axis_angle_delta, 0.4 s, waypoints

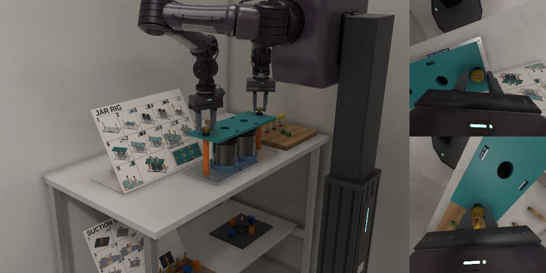R 379 -218 165, 0 0 -100, 79 62 0, 27. L 381 112 165, 0 -1 -100, 38 92 -1, 42. Base. Camera -578 1242 653, 61 -72 -33, -76 -65 0

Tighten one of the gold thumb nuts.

right position: 0.0 0.0 -0.1; rotation: 0.05 -0.55 -0.83 0.4; gripper: 1.2
left position: 0.0 0.0 0.0; gripper: 1.2
base: 0.1 0.0 0.0
